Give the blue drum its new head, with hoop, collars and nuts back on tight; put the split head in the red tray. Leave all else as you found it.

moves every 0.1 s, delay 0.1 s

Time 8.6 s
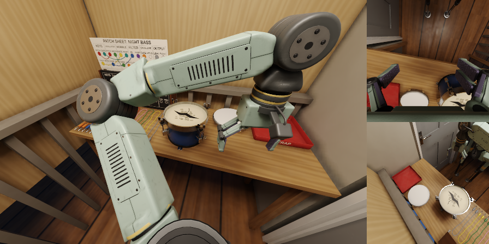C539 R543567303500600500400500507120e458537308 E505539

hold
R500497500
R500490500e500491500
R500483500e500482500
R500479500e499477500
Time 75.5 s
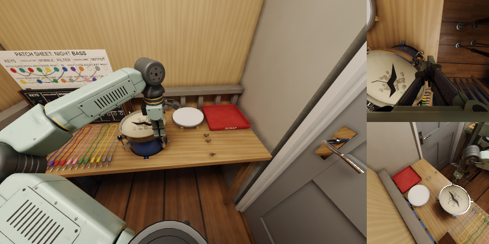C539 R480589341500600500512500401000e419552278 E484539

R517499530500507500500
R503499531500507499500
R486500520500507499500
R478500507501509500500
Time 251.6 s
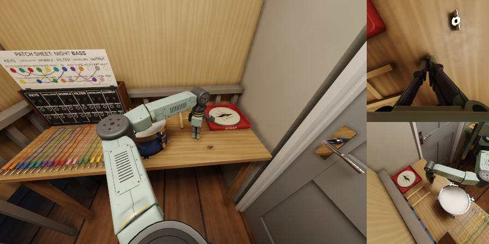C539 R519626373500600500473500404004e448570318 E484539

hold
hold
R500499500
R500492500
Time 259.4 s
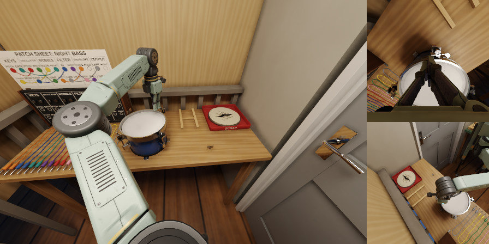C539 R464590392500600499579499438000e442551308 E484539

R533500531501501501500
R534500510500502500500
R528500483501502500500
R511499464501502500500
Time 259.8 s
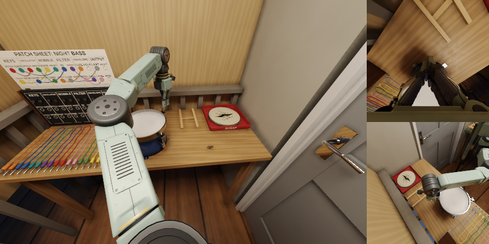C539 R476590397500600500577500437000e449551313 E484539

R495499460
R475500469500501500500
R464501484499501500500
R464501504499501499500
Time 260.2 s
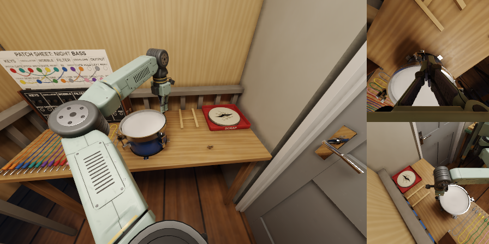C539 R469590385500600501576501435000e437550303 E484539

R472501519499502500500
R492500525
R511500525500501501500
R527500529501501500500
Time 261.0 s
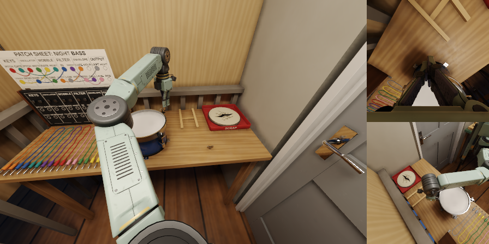C539 R477590396500600500573500432000e449551313 E484539

R491499461
R472500471499501499500
R463500487
R464501506499501500500
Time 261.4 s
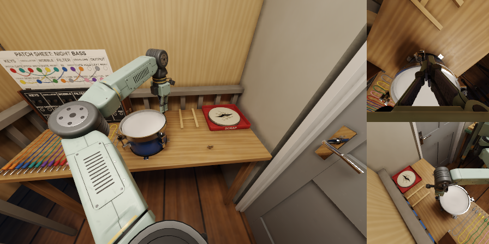C539 R469590385500600501571500430000e436551303 E484539

R472501518499501500500
R485501516
R495500507
hold
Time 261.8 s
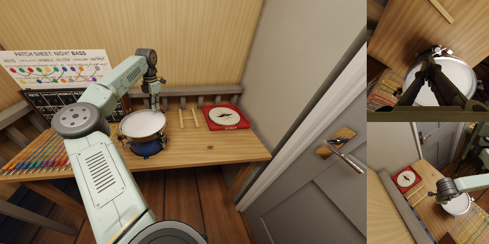C539 R461590390501600500571499429000e439552305 E484539

hold
R502493500500501501500
R506486498500502500520
R520484491500505500500
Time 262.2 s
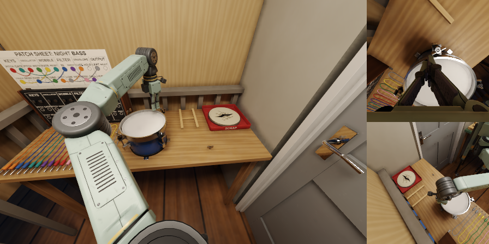C539 R463586389500600500569500428001e440550306 E484539

R534490484500509500500
R547496478500512500500
R555499473500515500500
R558502471500516500500
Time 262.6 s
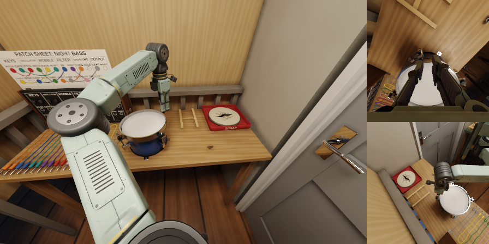C539 R480585381500600500558500418020e439548304 E484539

R559507471500516500500e505504506
R558515473499515499500
R556525474499514499500
R552534475499513499500
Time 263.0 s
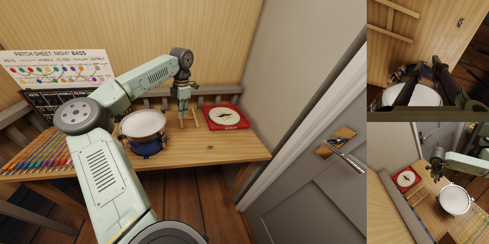C539 R506592369499600500536501407020e442550307 E484539

R548539477500512499500
R545542479500512499500
R545543478499512500500
R543541479499512500500
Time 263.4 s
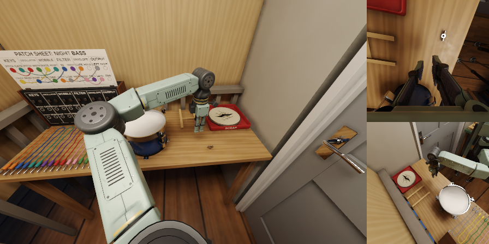C539 R523607361499600500522500402020e447556314 E484539

R540536481500510499500
R530527486500508499500
R519518491500505499500
R508508496
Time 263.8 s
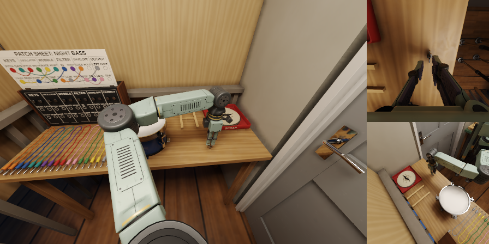C539 R536619355500600500510500401020e453561319 E484539

R503503498500501500500
hold
R500499500500500500500
hold
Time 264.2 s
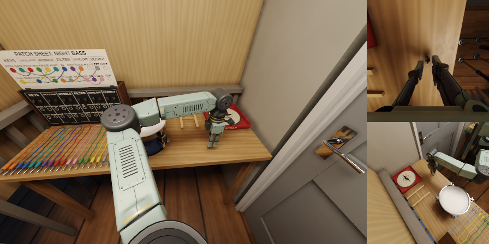C539 R537620354500600500509500400020e453562320 E484539

hold
R500506501500499500500
R500512501
R500515501500498500500
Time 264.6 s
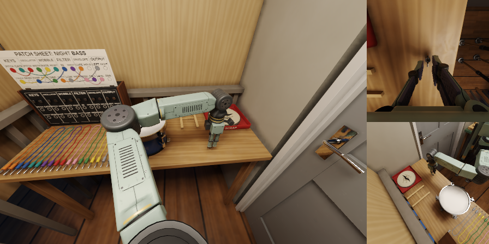C539 R537623355500600500511500401020e453563320 E484539

R500513500500498500480
R500509500
R500504500
R500501500
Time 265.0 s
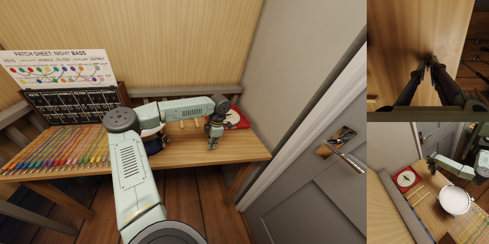C539 R537626355500600500512500401004e453564320 E484539

hold
hold
hold
hold
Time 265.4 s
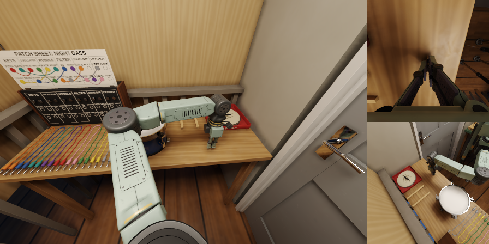C539 R537626355500600500512500401003e453564320 E484539

R500499500
R499491500
R496481500
R486466498500498500500
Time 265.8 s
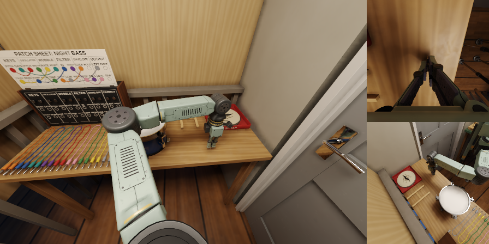C539 R536622355500600500512500401003e453563319 E484539

R473455496500496500500
R460452495500494500500
R453453493499492500500
R449454493499492500500
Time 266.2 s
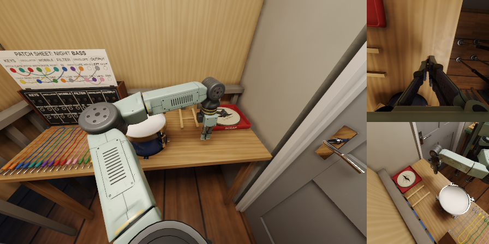C539 R522603353500600501520501402003e442554310 E484539

R448455492499492500500
R446457492499492501500
R443461492499491501500
R439471492500490501500
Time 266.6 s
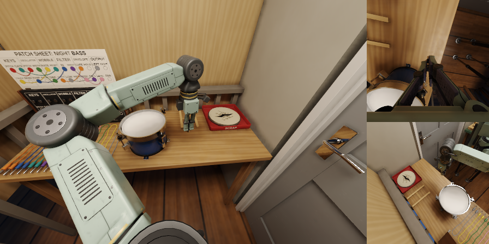C539 R500586349501600500531500405003e431548295 E484539

R438482492500490501500e473503464
R447494492499492500500e477508470
R460504494499494500500
R478512497
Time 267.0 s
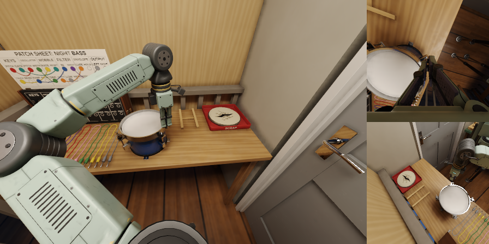C539 R478582346501600500542500409003e421550282 E484539

R491515499500498501500
R497510500
R499504500
hold
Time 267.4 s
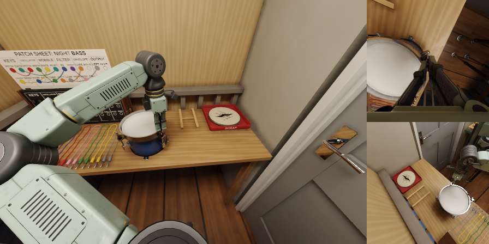C539 R476586346500600500544500410003e419552280 E484539

hold
R500503500e500498498
R500506500e500495496
R500508500e500493494
R500507500e500493495
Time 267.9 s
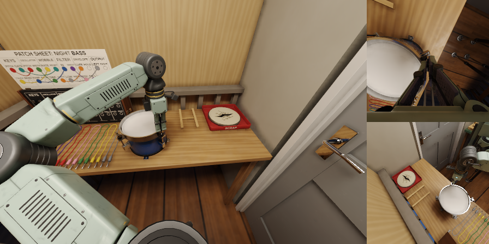C539 R476588346500600500544500410003e419550279 E484539

R500505500e500495496
Re500498498
hold
hold
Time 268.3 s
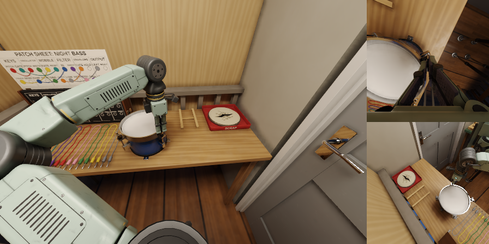C539 R476589346500600500544500410003e420549278 E484539

R499502500500523500500
R499502500500545500500e498509504
R499502500500556500500e498507502
R500502500500554500514e499503501
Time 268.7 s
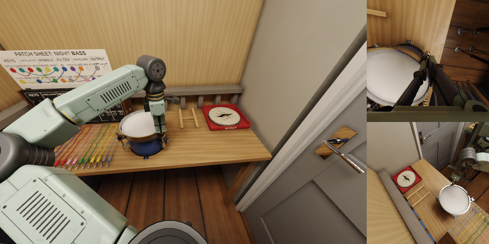C539 R476589346500600500506500400003e419551279 E484539

R500502500500536500500
hold
R500500500500502500500
R500499500
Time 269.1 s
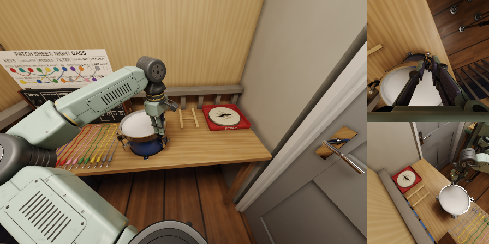C539 R476590346500600500466500406020e419553279 E484539

R500496500
R500493500
R500492500
R500492500
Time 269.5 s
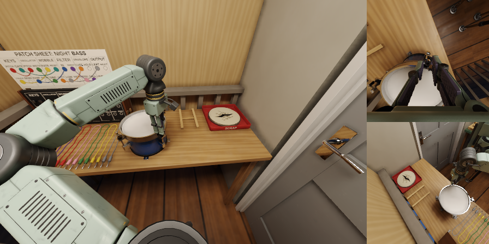C539 R476588346500600500466500406020e419552279 E484539

R500495500
hold
hold
R501500512500500500480
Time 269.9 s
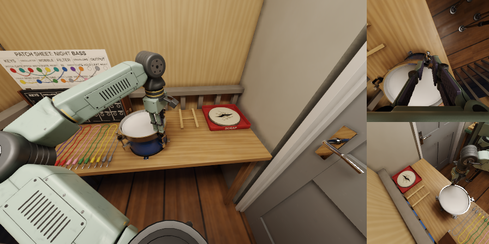C539 R476586346500600500466500406020e419551280 E484539

R502501522
R503506518
R504511505
R518509493500498500500
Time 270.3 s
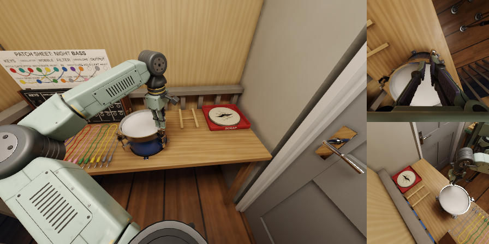C539 R476588352500600500466500406002e422552284 E484539

R531503485500495500500
R520500475500493500500
R494500469500493500500
R471500475500493500500
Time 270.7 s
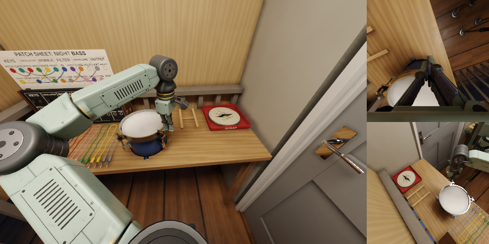C539 R483589343500600500473500404000e420550281 E484539

R462500489500493500500e485503470
R462500508499493500500
R468501523499493500500
R484501532500493500500
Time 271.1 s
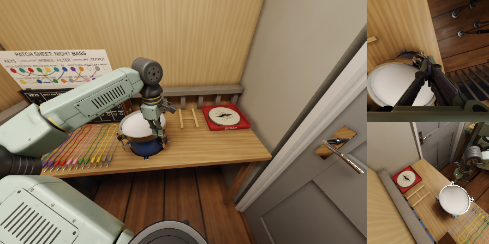C539 R470589342500600500482500402000e417552274 E484539

R501501531500494500500
R516500519501494501500
R527500506501493501500
R538499497501493500500
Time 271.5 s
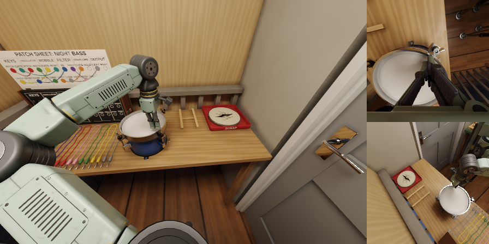C539 R473590352500600500492500400000e421550281 E484539

R544499493500493500500
R527500481500493500500
R503501468500493500500
R478500468500493499500
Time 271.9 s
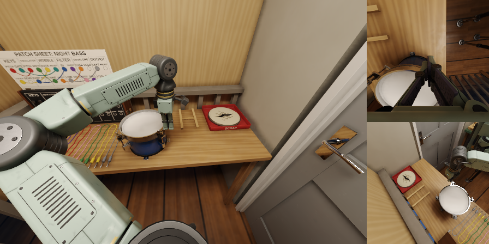C539 R484589347499600500501500400000e422546281 E484539

R467500478500494499500
R461500497499493499500
R463501513499493500500
R475501526499493500500
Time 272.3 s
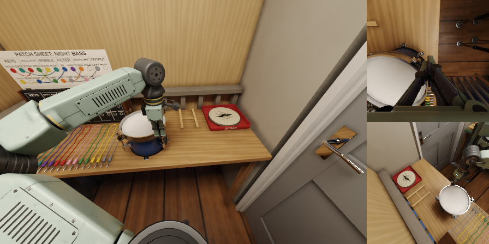C539 R470589342501600500512500401000e417549272 E484539

R491501530500494501500
R510500523501494501500
R524500513501493501500
R537500508500493500500
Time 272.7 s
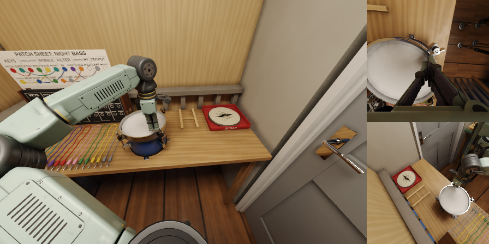C539 R470590351500600500519500402000e421548279 E484539

R544500505500493500500
R531500489500493500500
R511500470501493500500
R489499463501493499500
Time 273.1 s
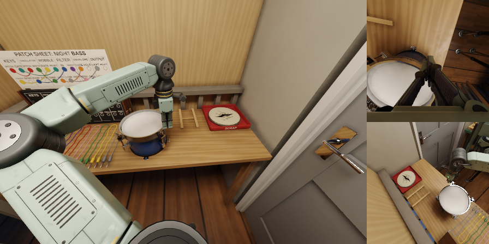C539 R483590349499600500529500404000e423544281 E484539

R474500469500493499500
R463501486499493499500
R461501502499494500500
R470500518499493500500
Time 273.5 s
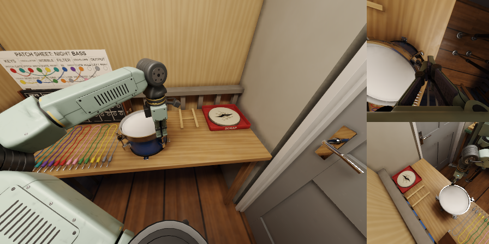C539 R473590340501600501538500408000e417546270 E484539

R483500526499493501500
R502500525500493501500
R519500518501494501500
R534500518501494500500
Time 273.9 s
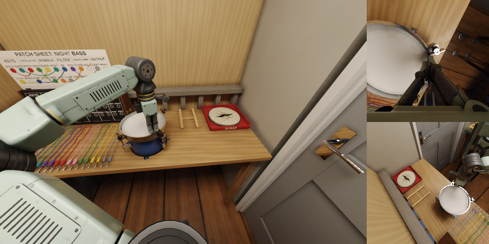C539 R469590349500600500547500412000e420545276 E484539

R541500518500493500500
R533501499500493500500e509501517
R519500475501493500500e494507495
R500500462501493499500e484507476
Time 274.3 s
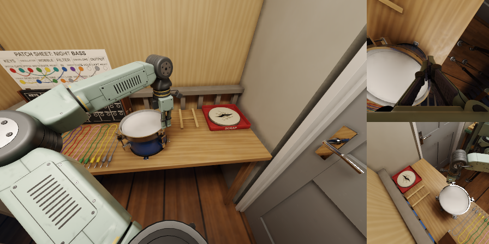C539 R482590351499600500555500416000e424545282 E484539

R484500464500493499500e482504467
R469500476499493500500
R462500491499494500500
R466500508499494500500
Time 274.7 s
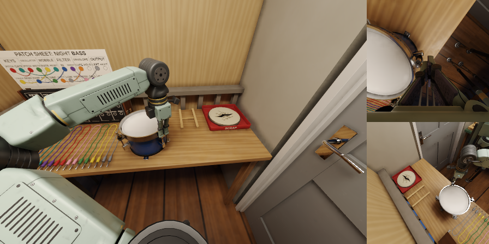C539 R473590339500600501564500423000e417546270 E484539

R475501520499493500500
R496501525500493500500
R511500522500491501500
R513494513501479501500
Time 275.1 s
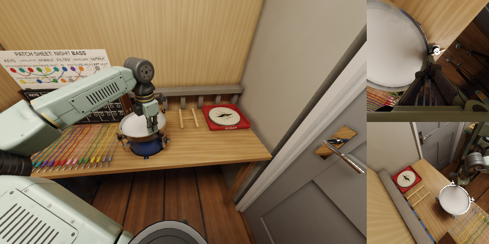C539 R468590346501600500570499429000e419546274 E484539

R508489504501466500520e508486502
R510491494501459500500e503493499
R517497489500461500500e501500502
R515500492500474500500e501501503
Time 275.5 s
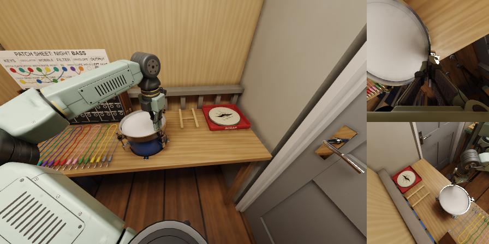C539 R473587347500600500595500469006e421543275 E484539

hold
hold
hold
hold
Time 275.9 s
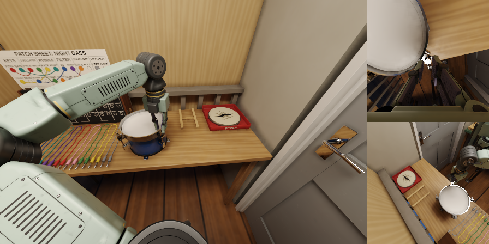C539 R476587346500600500599500484020e421543275 E484539

hold
R500503499500499500500
R500506499500497500500
R500507500500496500500
R500506501500497500480
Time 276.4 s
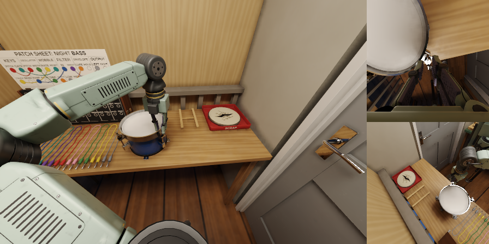C539 R476588346500600500599500487020e421543275 E484539

R500504500
R500503500
hold
R500501500500503500500
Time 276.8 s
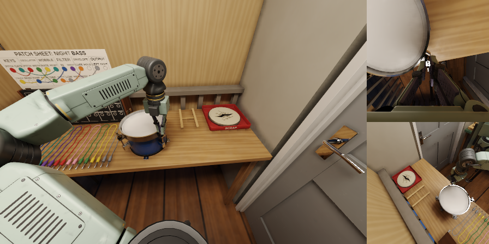C539 R476590346500600500599500488004e421543275 E484539

R500500500500518500500
R500500500500535500500
R500500500500545500500
R500500500500548500500
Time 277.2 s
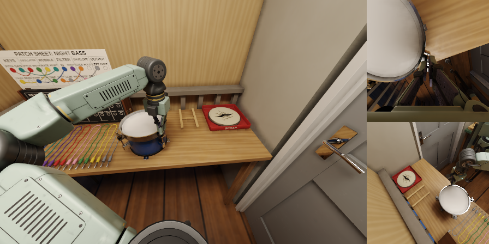C539 R476590346500600500590500457003e420548277 E484539

R500500500500548500500
R500500500500547500500e499504502
R500500500500543500500
R500500500500536500500
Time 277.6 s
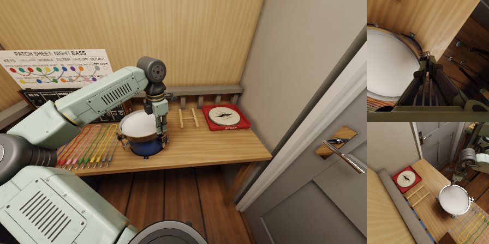C539 R476590346500600500546500411003e419552279 E484539

R500500500500523500500
hold
hold
hold
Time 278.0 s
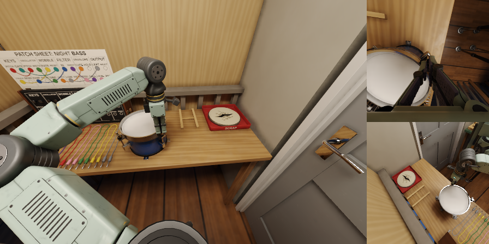C539 R476590346500600500522500403003e419554280 E484539

R500500500500502500514
hold
hold
hold
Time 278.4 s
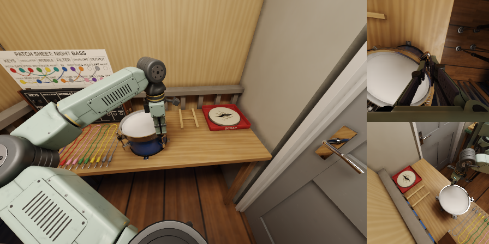C539 R476590346500600500521500402017e419554280 E484539

hold
hold
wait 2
R498493501
R495486504500497500500
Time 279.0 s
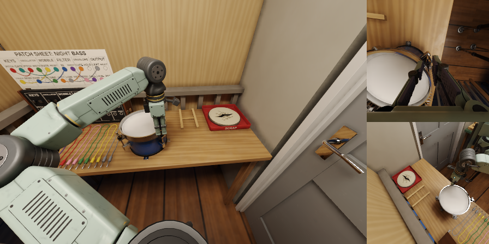C539 R476589346500600500521500402020e419554280 E484539

R485485513500490500500
R474490522500481500500
R461495533500473500500
R454498538500468500500
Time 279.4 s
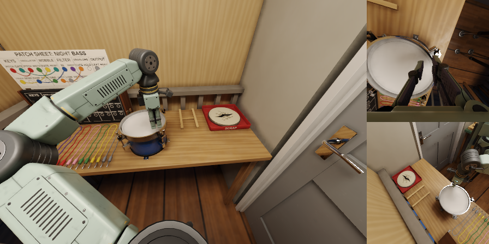C539 R466584354501600500543500410020e420551281 E484539

R450500541500466501500
R448501542500464501500
R448501543501464501500
R449500542501465501500
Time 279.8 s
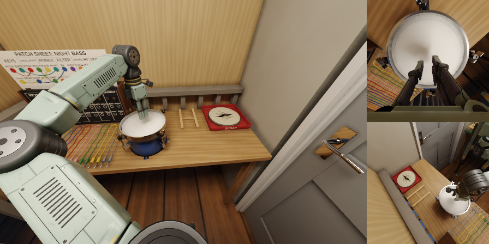C539 R445585371501600499581499441020e424549287 E484539

R452500540501467501500
R458500535501471501500
R469501526501478501500
R480501517501486501500
